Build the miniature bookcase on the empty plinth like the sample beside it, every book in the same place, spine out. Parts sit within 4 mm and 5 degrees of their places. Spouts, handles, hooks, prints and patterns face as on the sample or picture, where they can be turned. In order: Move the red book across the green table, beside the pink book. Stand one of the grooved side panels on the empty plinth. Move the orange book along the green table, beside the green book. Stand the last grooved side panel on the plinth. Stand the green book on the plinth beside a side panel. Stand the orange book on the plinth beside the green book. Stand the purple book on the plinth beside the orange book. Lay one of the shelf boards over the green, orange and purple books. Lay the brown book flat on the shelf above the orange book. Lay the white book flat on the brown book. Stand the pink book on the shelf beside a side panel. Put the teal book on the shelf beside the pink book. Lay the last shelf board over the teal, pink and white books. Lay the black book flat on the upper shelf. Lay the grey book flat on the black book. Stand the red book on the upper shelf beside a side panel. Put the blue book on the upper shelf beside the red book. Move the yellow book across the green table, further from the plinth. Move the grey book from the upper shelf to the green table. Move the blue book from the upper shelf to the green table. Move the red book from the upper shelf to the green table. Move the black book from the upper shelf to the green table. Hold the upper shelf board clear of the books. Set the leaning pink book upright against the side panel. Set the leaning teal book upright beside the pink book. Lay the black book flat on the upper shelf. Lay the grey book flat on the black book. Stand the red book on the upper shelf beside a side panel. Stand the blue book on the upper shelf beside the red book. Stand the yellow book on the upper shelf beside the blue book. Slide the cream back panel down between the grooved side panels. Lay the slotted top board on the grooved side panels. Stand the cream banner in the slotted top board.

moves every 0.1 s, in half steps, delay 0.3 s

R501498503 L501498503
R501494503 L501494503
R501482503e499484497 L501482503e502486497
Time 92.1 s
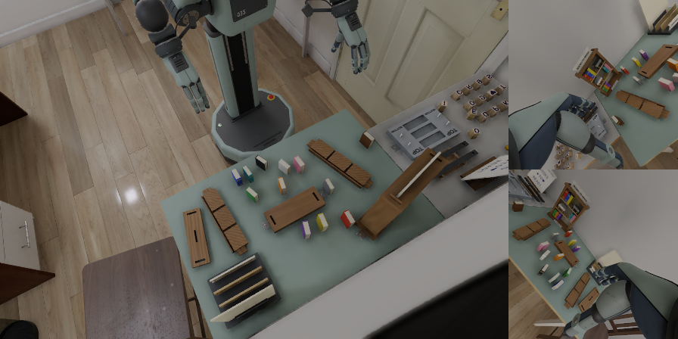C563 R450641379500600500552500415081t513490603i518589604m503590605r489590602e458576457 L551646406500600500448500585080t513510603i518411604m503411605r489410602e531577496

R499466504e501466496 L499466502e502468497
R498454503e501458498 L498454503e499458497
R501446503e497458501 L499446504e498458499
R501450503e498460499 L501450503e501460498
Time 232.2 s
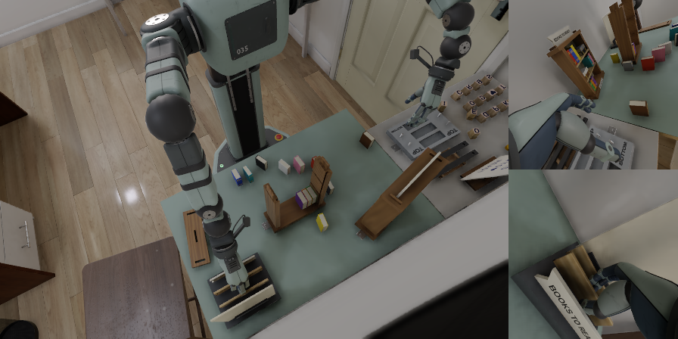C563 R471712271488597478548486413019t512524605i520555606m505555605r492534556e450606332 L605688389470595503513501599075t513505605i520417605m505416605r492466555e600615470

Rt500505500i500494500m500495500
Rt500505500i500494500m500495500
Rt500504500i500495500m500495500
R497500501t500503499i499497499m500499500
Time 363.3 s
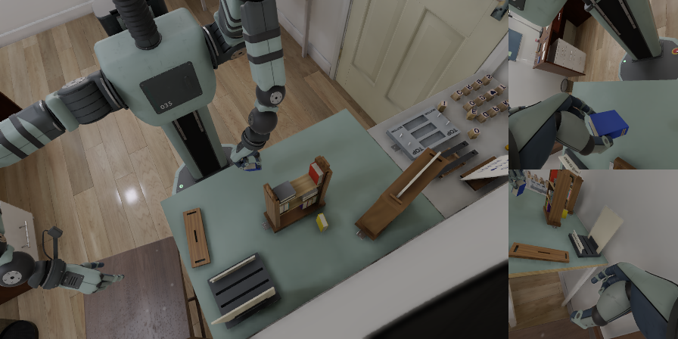C563 R389687274514595527589499455038t513505605i513574605m505537562r492534556e323631326 L481688348527594481596473503024t513487604i513439605m505462553r492465547e491574387

L530466486506432476500e467490512
L533466484501430476500e494494511
L536466483496432478500e502498505
L541466483493434478500e498500499
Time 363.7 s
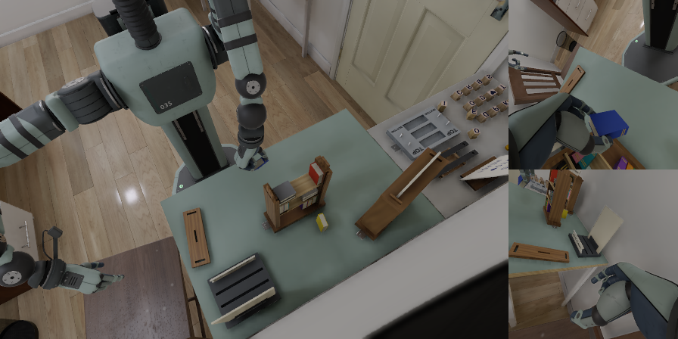C563 R389687274514595527589499455038t513505605i513574605m505537562r492534556e323631326 L487680346547588507577455545024t513487604i513439605m505462553r491464547e477569391

L543466479489434478500e501504494
L545468479482434479500e497506489
L549472476470440480500e503504490
L552474473460446477500e498504490
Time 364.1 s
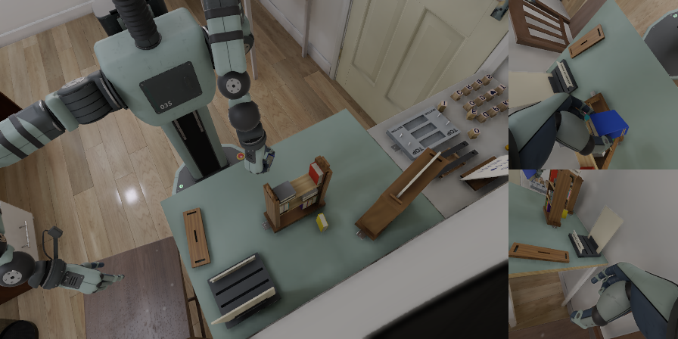C563 R390687275514595527589499455038t513505605i513574605m505537562r492534556e323631326 L496673343551580533536446576024t513487604i513439605m505462553r491464547e476568393

L555476473454450476500e500508487
L554480474453454477500e502512479
L552492475458460480500e496516469
L545502479466470482500e502522462
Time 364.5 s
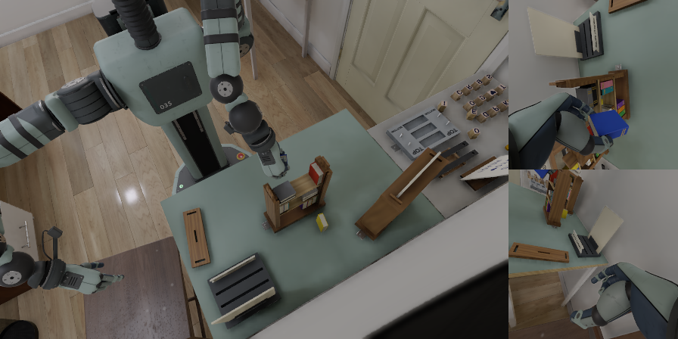C563 R389687274514595527589499455038t513505605i513574605m505537562r492534556e323631326 L504667338547579540494458591024t513487604i513439605m505462553r491464547e476569392

L533512488479482489500e520522467
L521518495e522516475
L512512499498498499500
hold
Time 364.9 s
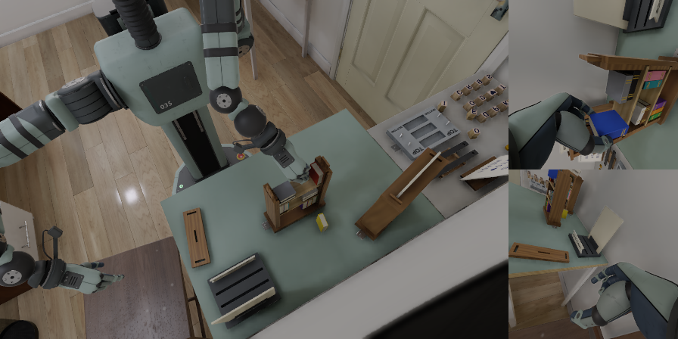C563 R389687275514595527589499455038t513505605i513574605m505537562r492534556e323631326 L517665331549583528457495590024t513487604i513439605m505462553r491464547e477572386

hold
hold
hold
hold
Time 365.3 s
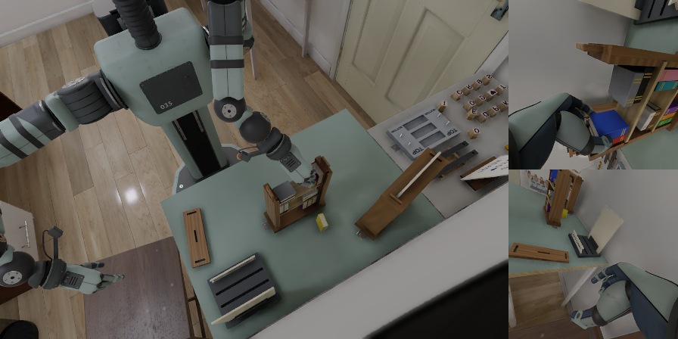C563 R390687274514595527589499455038t513505605i513574605m505537562r492534556e323631326 L520667329550583527453500588024t513487604i513439605m505462553r491464547e480574383

L505502503
L510506503
L510510503
L505510503500498500500
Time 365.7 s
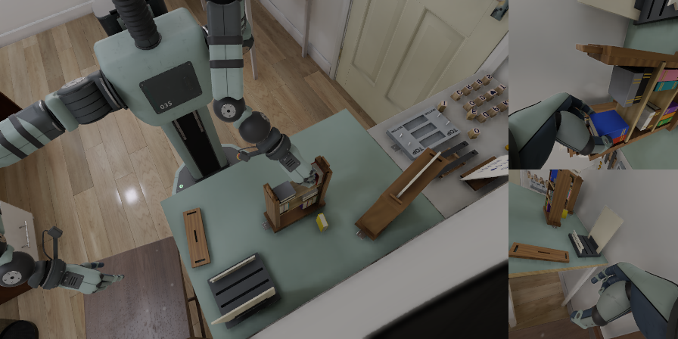C563 R389687274514595527589499455038t513505605i513574605m505537562r492534556e323631326 L520667329550583527453499589024t513487604i513439605m505462553r491464547e480574383

L503506504
hold
hold
hold
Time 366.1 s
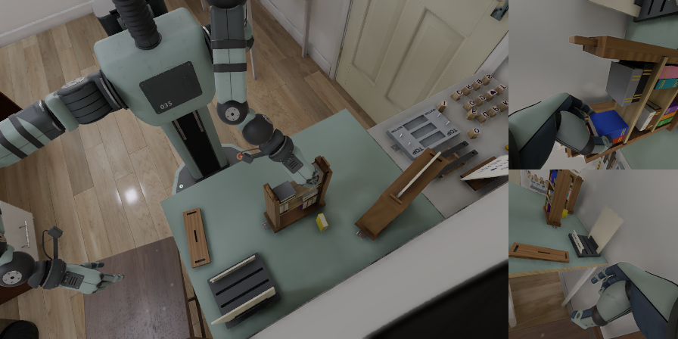C563 R389687274514595527589499455038t513505605i513574605m505537562r492534556e323631326 L522669329549583527453499588024t513487604i513439605m505462553r491464547e481575382

L501500503
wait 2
Lt501493499i501506499
Lt500499500i500501500
Lt500501500i500499500
hold
Lt500501500i500499500
Lt500501500i500499500
Lt500505500i500495500
Lt500508500i500490500m500501504r500501504
Lt500506500m500502506r501502505
Lt500502500m500501507r501502506
Lm500500505r500501505
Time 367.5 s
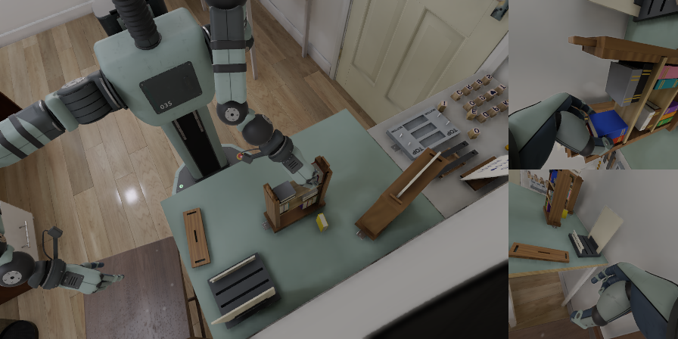C563 R389687274514595527589499455038t513505605i513574605m505537562r492534556e323631326 L522669330549583527453499588028t512490604i512436605m505462553r491464547e481576382

Lm500500504r500500504
Le510504498
Le524506497
Le533508497
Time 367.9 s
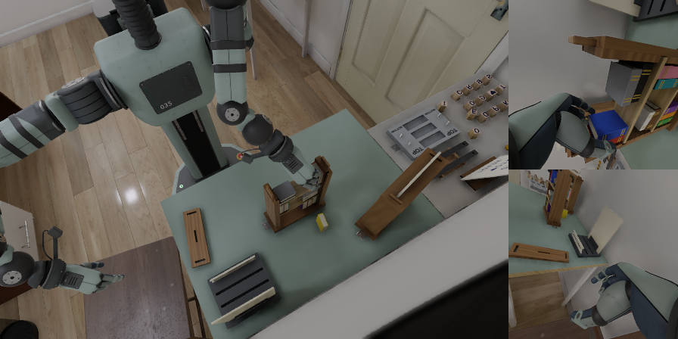C563 R389687274514595527589499455038t513505605i513574605m505537562r492534556e323631326 L522669330549583527453499588037t512495604i512427605m505464560r492466553e481576382

L501494503e529506502
L501482503e513498509
L501470498497496501500
L505462491494488503500
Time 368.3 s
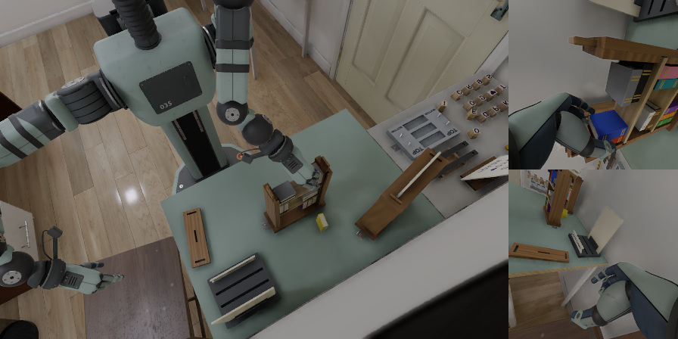C563 R389687274514595527589499455038t513505605i513574605m505537562r492534556e323631326 L522669330549583527453499588037t512495605i512427605m505464562r492466555e485576382

L515460481489476508500
L529456466482460513500
L537454456477448517500
L540454451474442520500
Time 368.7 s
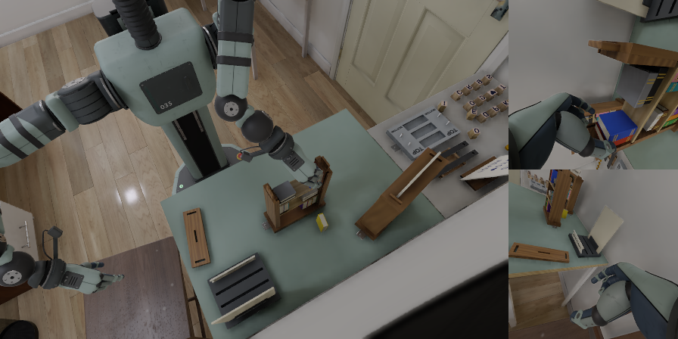C563 R389687275514595527589499455038t513505605i513574605m505537562r492534556e323631326 L522665329548583527451500587037t512495605i512427605m505464562r492466555e487575384

L538456454473440517500
L531466462473440513500
L524476467474438511500
L521484473474436511500
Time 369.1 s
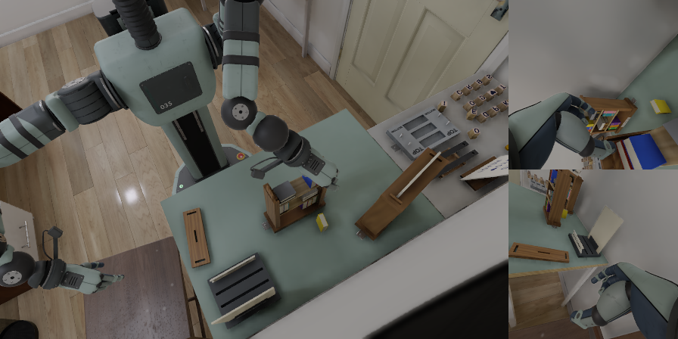C563 R390687274514595527589499455038t513505605i513574605m505537562r492534556e323631326 L527655320529592527425504566037t512495605i512427605m505464562r492466555e488578381

L517492480476436508500
L515500485477436506500
L508508489477436506500
L504512493478438504500
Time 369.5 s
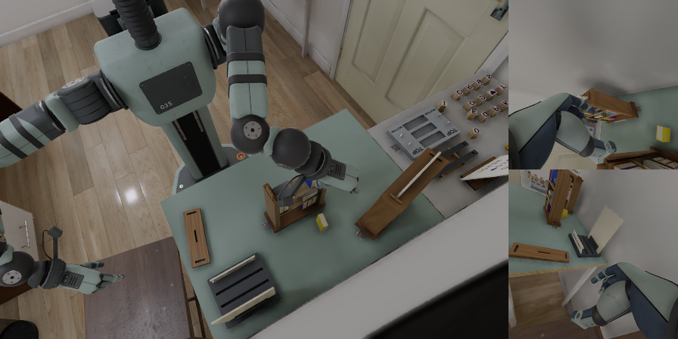C563 R389687275514595527589499455038t513505605i513574605m505537562r492534556e323631326 L533649311508598517403504523037t512495605i512427605m505464562r492466555e486587370

L501514494478440502500
L497520496480438503500
L498528504480434503500
L498538508479432500500
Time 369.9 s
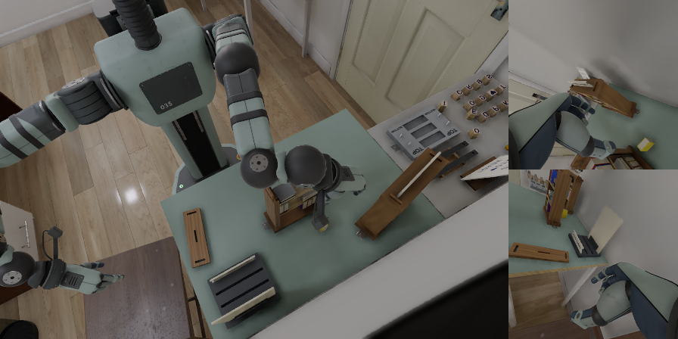C563 R389687274514595527589499455038t513505605i513574605m505537562r492534556e323631326 L536650307499600499405498468037t512495605i512427605m505464562r492466555e482605358

L500550509480432499500
L498562512481432497500
L496574516483434493500
L491592520484434492500e508546493
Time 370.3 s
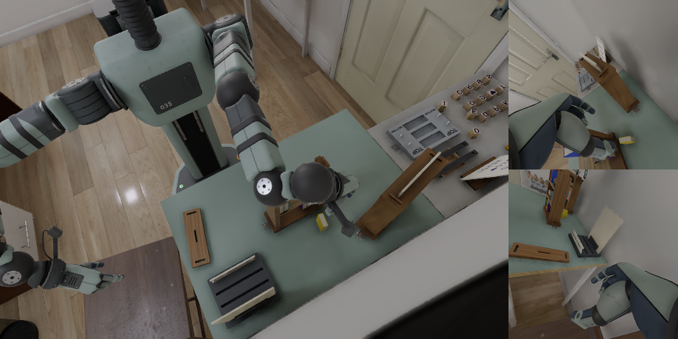C563 R389687275514595527589499455038t513505605i513574605m505537562r492534556e322631326 L535656305502599483431489428037t512495605i512427605m505464562r492466555e482616353

L490604524487434491500e509550496
L490606527488438489500e511558497
L491604525489444490500
L494592520493456492500
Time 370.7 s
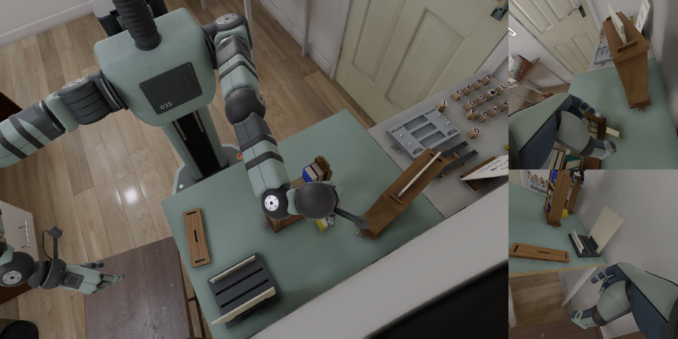C563 R389687274514595527589499455038t513505605i513574605m505537562r492534556e323631326 L535670306515596476468481407037t512495605i512427605m505464562r492466555e484627352

L497572514496472495500
L499552511496486498500
L501500503500500500500
hold
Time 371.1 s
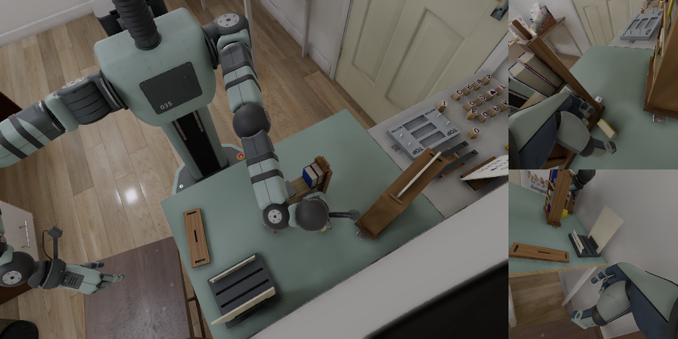C563 R389687274514595527589499455038t513505605i513574605m505537562r492534556e323631326 L533696311534592479512473404037t512495605i512427605m505464562r492466555e487640352

hold
hold
hold
L505490507501504503500
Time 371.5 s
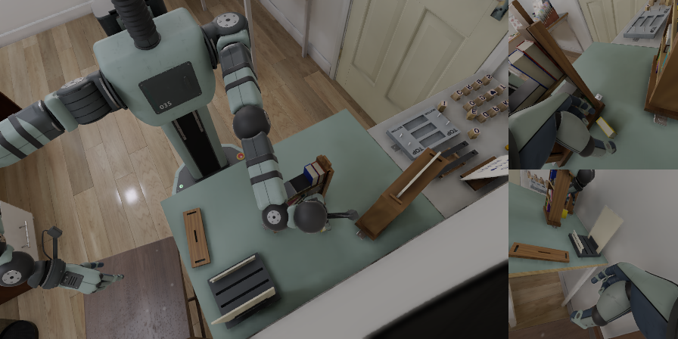C563 R389687275514595527589499455038t513505605i513574605m505537562r492534556e323631326 L533696310535591479513473405037t512495605i512427605m505464562r492466555e486641352

L507476508503510504500
L508454502504522505500
L505438498505530507500
L505436496505532507500
L504438493506532506500
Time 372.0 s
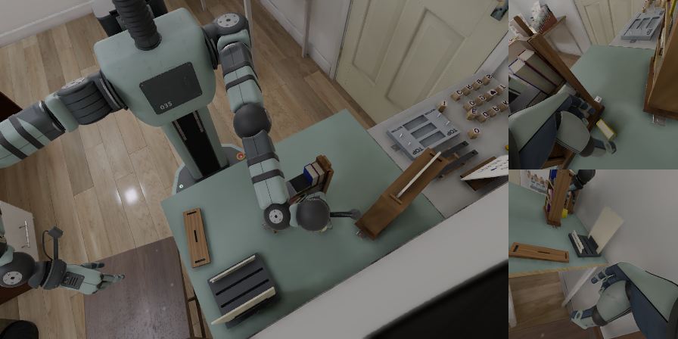C563 R390687274514595527589499455038t513505605i513574605m505537562r492534556e323631326 L533694311533592479511474404037t512495605i512427605m505464562r492466555e487639352

L507420490508546506500
L511402488511560510500
L510404489513566509500
L506418492515568506500e485452510
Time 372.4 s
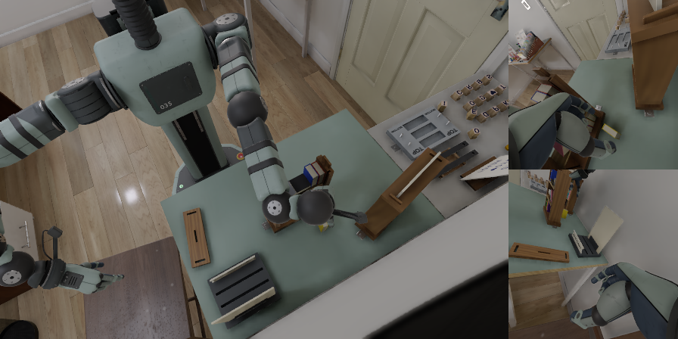C563 R389687274514595527589499455038t513505605i513574605m505537562r492534556e323631326 L534679308522595476485479403037t512495605i512427605m505464562r492466555e485628352

L504434497516568504500
L504448502517566502500
L504458505521566500500e491462513
L503468508522566498500e493460517
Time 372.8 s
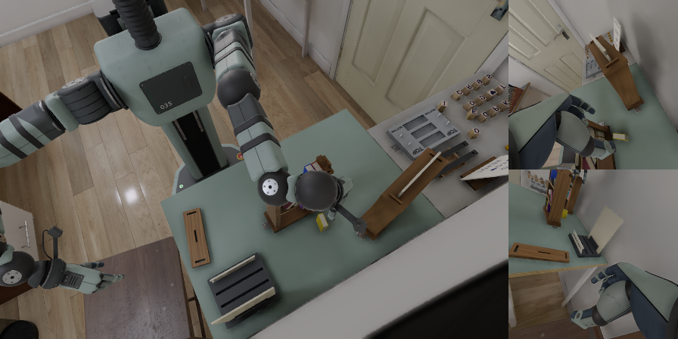C563 R389687275514595527589499455038t513505605i513574605m505537562r492534556e323631326 L536659305505598480441487421037t512495605i512427605m505464562r492466555e482614354

L502476510520566497500
L500480513520566497500
L496486516521566495500
L492492519522566493500
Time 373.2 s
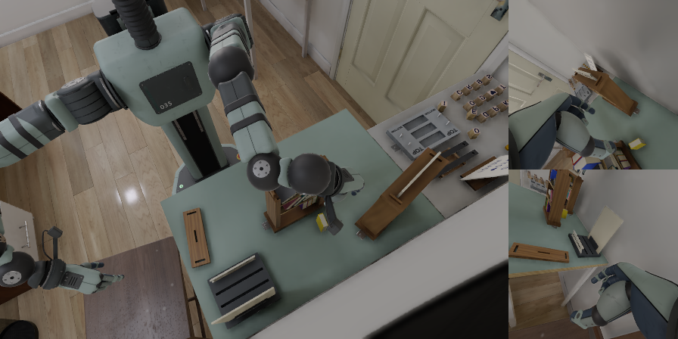C563 R389687274514595527589499455038t513505605i513574605m505537562r492534556e323631326 L536651306498600495409497458037t512495605i512427605m505464562r492466555e480603358

L488498523523566492500
L486504527523564492500
L483512527522554493500
L483514527517544493500
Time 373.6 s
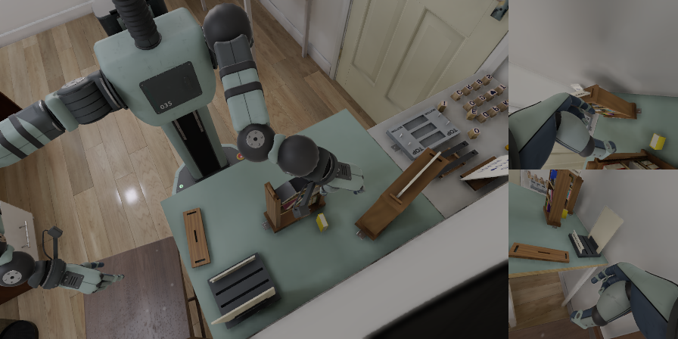C563 R389687275514595527589499455038t513505605i513574605m505537562r492534556e323631326 L535649310504599512400504508037t512495605i512427605m505464562r492466555e480588368

L491510518510526494500
hold
hold
hold
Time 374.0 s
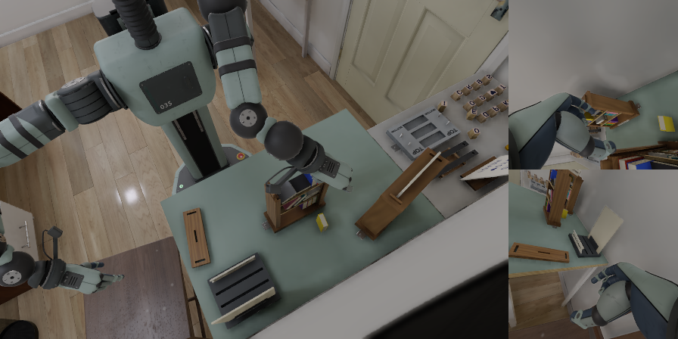C563 R389687275514595527589499455038t513505605i513574605m505537562r492534556e323631326 L531651315517596522411505545037t512495605i512427605m505464562r492466555e479579377

hold
L502498505
hold
hold
L504500500501508503500t500499500i500503500
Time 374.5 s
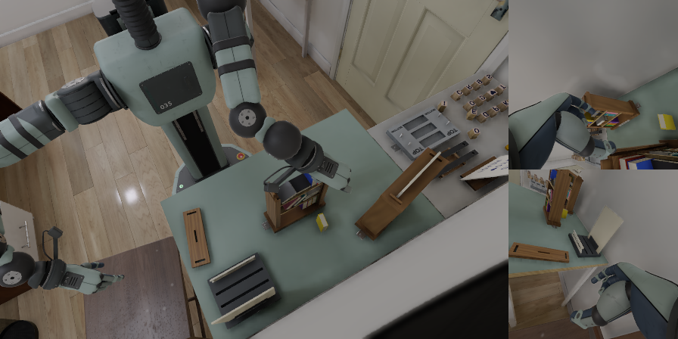C563 R389687274514595527589499455038t513505605i513574605m505537562r492534556e323631326 L531651315518596523412505546037t512495605i512427605m505464562r492466555e478579377

L507502499503520504500t500495500i500507500
L511504497503536506500t500492500i500510500
L515506492504552509500t500489500i500511500
L519508490506564510500t500489500i500505500
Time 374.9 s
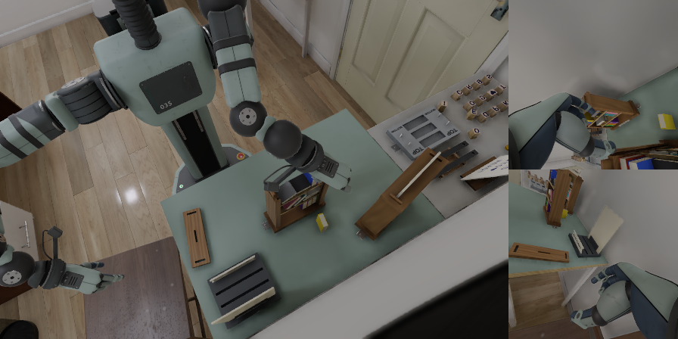C563 R389687274514595527589499455038t513505605i513574605m505537562r492534556e323631326 L532651315518596523413505548037t512495605i512427605m505464562r492466555e479578378

L521512491506570510500t500496500i500504500
L518516491506572510500t500498500i500502500
L515520492504572509500i500501500
L514524494504572509500t501495499i501506499m500499499r500500499
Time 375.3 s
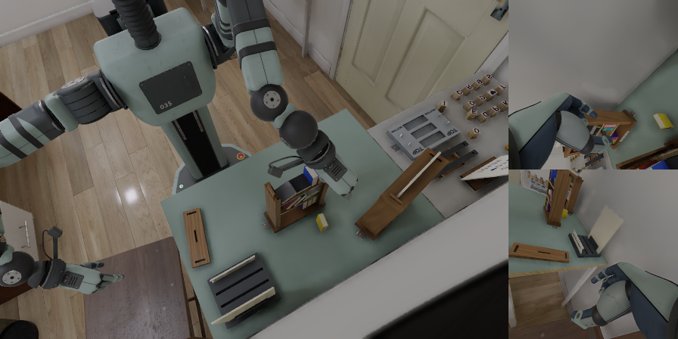C563 R389687275514595527589499455038t513505605i513574605m505537562r492534556e323631326 L534653313519596520431499572023t513487605i512438605m505464562r492466555e488575384

L514526496503572508500t500498500i500501500m500499500r500501500
L509532496501572507500t500496500i500503500
L505538498502572505500t499500500i500498500m500500501r500500501
L501548503500574504500i500499500
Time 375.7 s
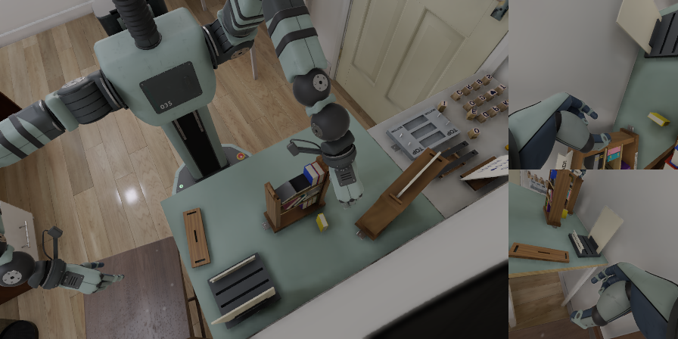C563 R389687274514595527589499455038t513505605i513574605m505537562r492534556e323631326 L538658310522597512485491598018t513482604i513440605m505464562r492466555e502577389

L499558506495572504500t500501500
L492572511494570503500
L485584515490572502500
L481588515487570502500
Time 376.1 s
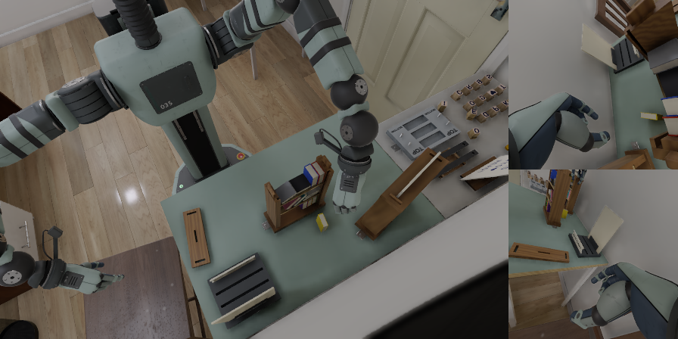C563 R389687275514595527589499455038t513505605i513574605m505537562r492534556e323631326 L539665309522598503533490594015t513480604i513441605m505463562r492466555e515586389

L480592517487568502500
L484584514490556502500
L489574512493540501500
L494554508497522501500
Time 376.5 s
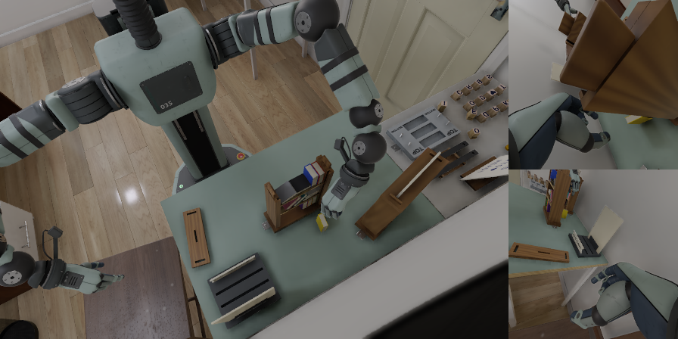C563 R389687275514595527589499455038t513505605i513574605m505537562r492534556e323631326 L537681310517598487577495563016t513480604i513441605m505463562r492466556e524600385

L497534505499508502500
L498516504
L501504503498500499500
hold
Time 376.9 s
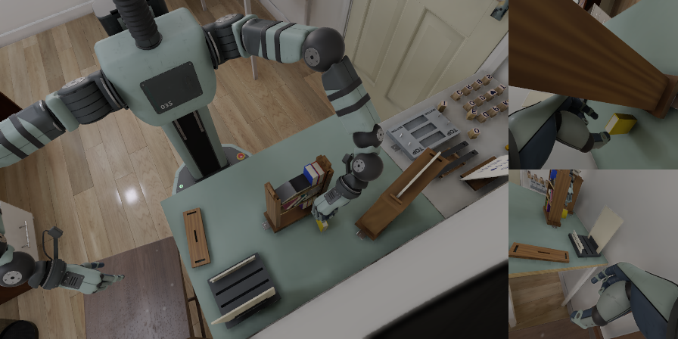C563 R390687274514595527589499455038t513505605i513574605m505537562r492534556e323631326 L534700312508597476596499530016t513481604i513441605m505463562r492466556e528615380

hold
L499498502
hold
hold
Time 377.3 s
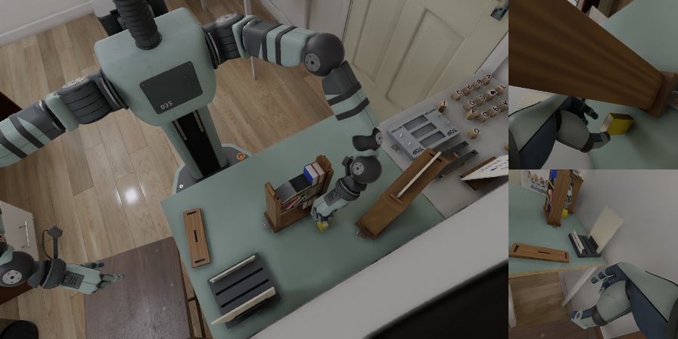C563 R389687274514595527589499455038t513505605i513574605m505537562r492534556e323631326 L533703312508596475596499528016t513481604i513441605m505463562r492466556e528617379

hold
L499506502
L499514502
L497524501
L498530499
L498526499
L497518501
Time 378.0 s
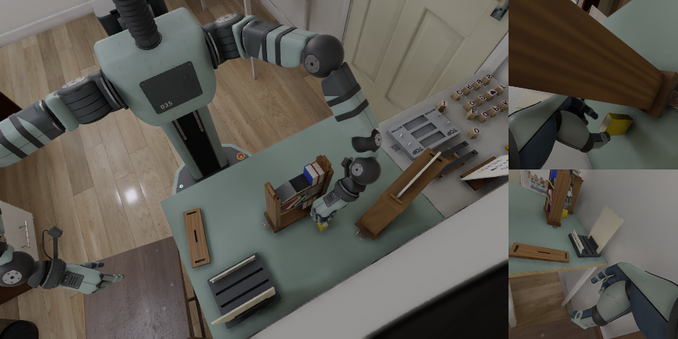C563 R389687275514595527589499455038t513505605i513574605m505537562r492534556e323631326 L533704312508596475596499529016t513481604i513441605m505463562r492466556e528618379

hold
hold
hold
L501500503
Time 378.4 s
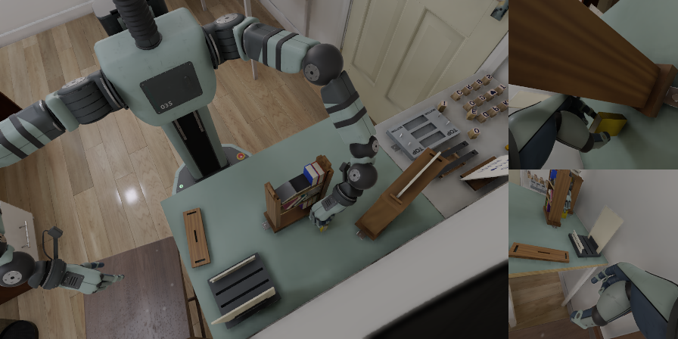C563 R390687274514595527589499455038t513505605i513574605m505537562r492534556e323631326 L533710311508596475596499528016t513481604i513441605m505463562r492466556e528622377

Lt500498500
Lt500495500i500503500
hold
Lt500496500i500503500
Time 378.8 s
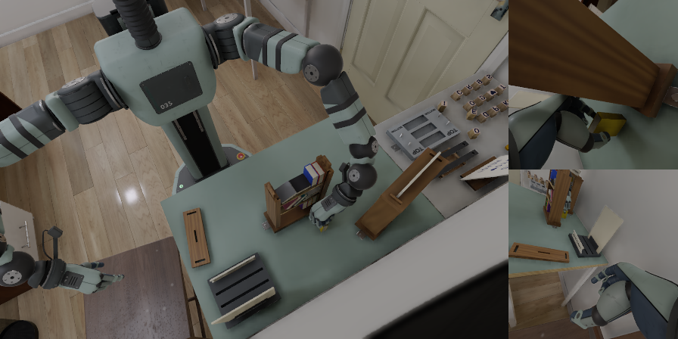C563 R389687275514595527589499455038t513505605i513574605m505537562r492534556e323631326 L533710311508596475596499528016t513480604i513441605m505463562r492466556e528623377

Lt500496500i500503500
Li500503500
Lt500496500i500503500
Lt500496500i500503500
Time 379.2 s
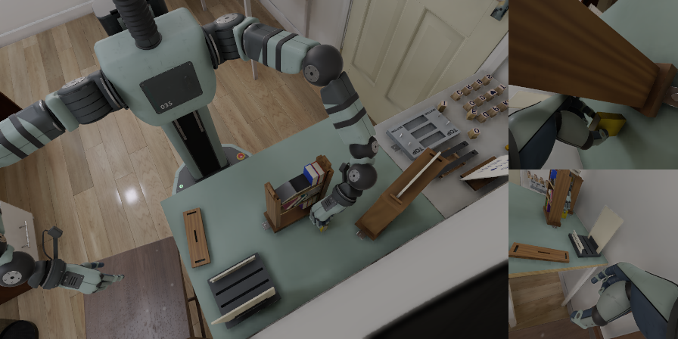C563 R389687274514595527589499455038t513505605i513574605m505537562r492534556e323631326 L533710311508596475596499529010t513476604i513443605m505463562r492466556e528623377

Lt500496500i500503500
Lt500499500i500501500
Lt500495498i500506498m500500499r500500499
Lt501490496i501510497m500500497r500500497
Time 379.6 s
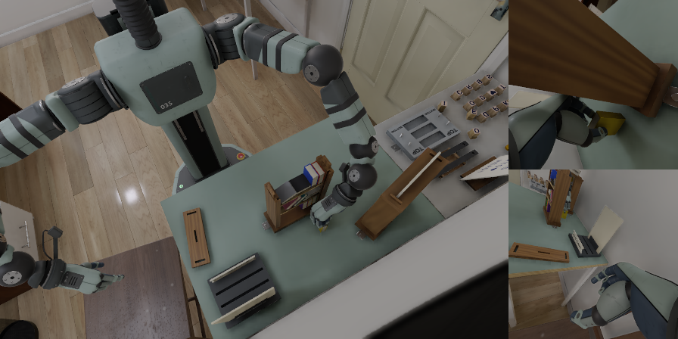C563 R389687274514595527589499455038t513505605i513574605m505537562r492534556e323631326 L533710311508596475596499529005t513472605i513446605m505463562r492466556e528623377

Lt501488495i502511496
Lt501488496i502511497m500500497
L498496504m500500497r500500498
L499486502r500500498
L501472503m500500497r500500498
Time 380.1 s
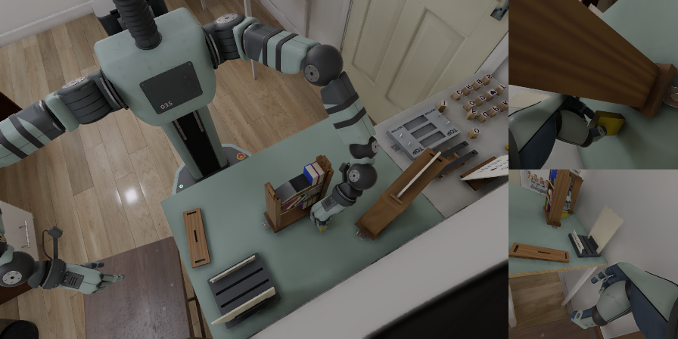C563 R389687274514595527589499455038t513505605i513574605m505537562r492534556e323631326 L533710311508596475596499529003t513471604i513447605m505463560r492466553e528623377

L507448504498498495500
L515424506497494489500m500500497r500500498
L520402506492494485500e486418527
L524388506492494480500
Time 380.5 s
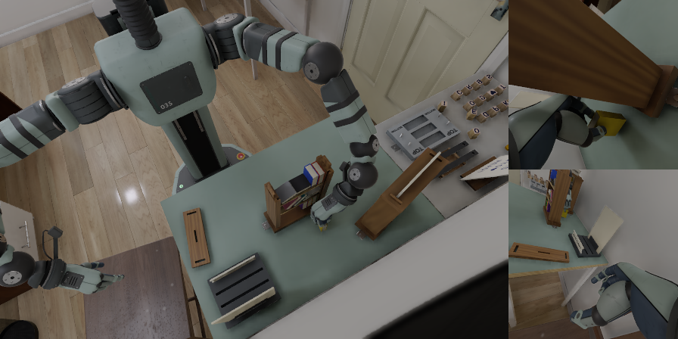C563 R390687274514595527589499455038t513505605i513574605m505537562r492534556e323631326 L533707311508596475596499529003t513470604i513447605m505463557r492466551e528620378

L528384510492492480500i502512496m500499498r500499498
L527384514491490482500
L524390526496488486500
L521392543499486493500
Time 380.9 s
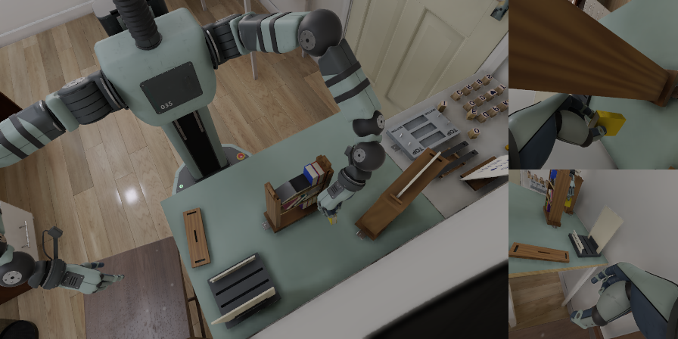C563 R389687275514595527589499455038t513505605i513574605m505537562r492534556e323631326 L537687312520594471594490533002t513470604i513447605m505463554r492466549e524602383

L512402563503484504500r500499499
L505426580506482514500
L500458586508482520500
L493490587508484520500
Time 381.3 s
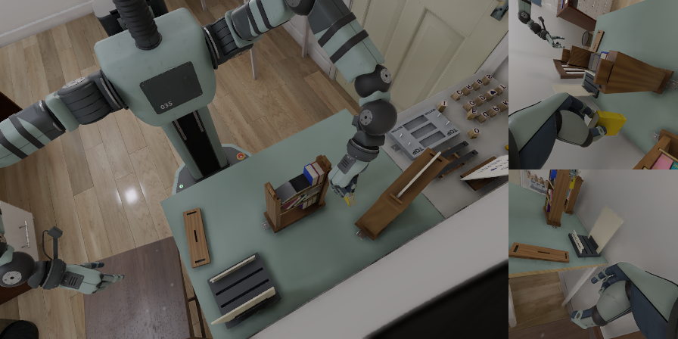C563 R389687274514595527589499455038t513505605i513574605m505537562r492534556e323631326 L543662317532590470589482542003t513470604i514447605m505462553r492465548e517585394

L488532582507488517500
L485564580504490514500
L485586571502492510500e519508524
L483600566499494506500
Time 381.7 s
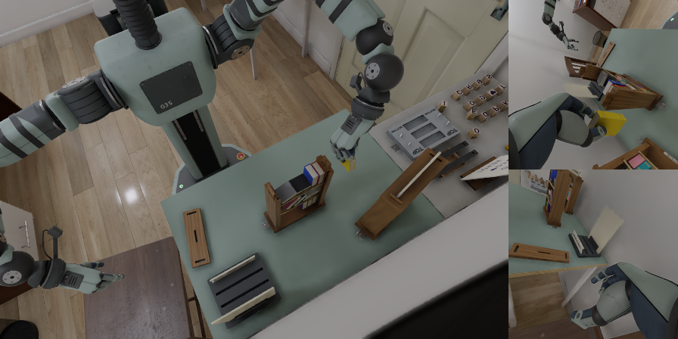C563 R390687275514595527589499455038t513505605i513574605m505537562r492534556e323631326 L542652335524595478584491553003t513470604i514447605m505462553r492464547e516578409

L485606558498496504500
L486606552498498504500
L485606549499498502500
L485602546499498502500
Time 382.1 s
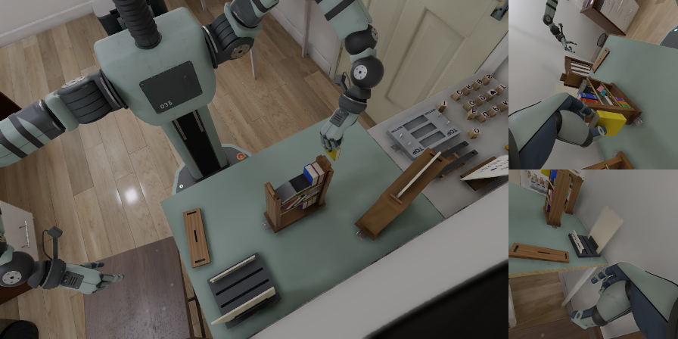C563 R390687275514595527589499455038t513505605i513574605m505537562r492534556e323631326 L538671351518596481581497558003t513470604i514447605m505462553r492464547e520579415

L488592536497498501500
L493580526497498501500
L498556512
L502532501t502489497i501512496
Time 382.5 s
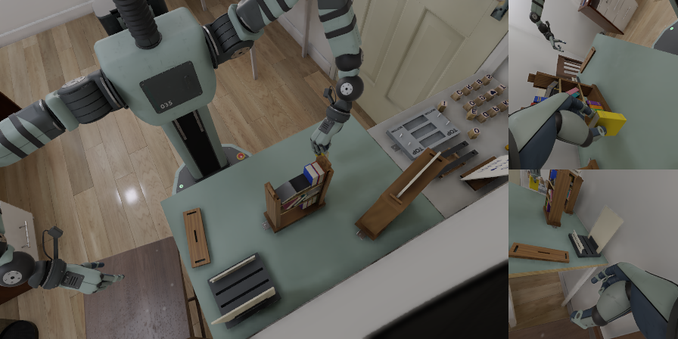C563 R390687274514595527589499455038t513505605i513574605m505537562r492534556e323631326 L536691360516597480580499559003t513470604i514447605m505462553r492464547e529588412

L501514498
hold
hold
hold
